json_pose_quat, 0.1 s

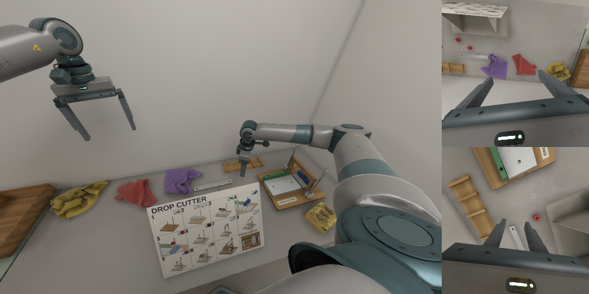R 544 -394 959, 0 -1 -100, -73 69 0, 52. L 682 99 1285, 0 0 -100, 0 100 0, 128. Base. Camera 132 -41 1570, 68 -35 -65, -46 -89 0
{"right": {"position": [0.544, -0.394, 0.959], "rotation": [0.002, 0.396, -0.918, 0.002], "gripper": 0.052}, "left": {"position": [0.682, 0.099, 1.285], "rotation": [0.001, 0.000, -1.000, -0.001], "gripper": 0.128}, "base": [0.000, 0.000, 0.000]}

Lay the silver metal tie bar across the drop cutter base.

{"right": {"position": [0.574, -0.331, 0.935], "rotation": [-0.001, 0.497, -0.868, -0.001]}}
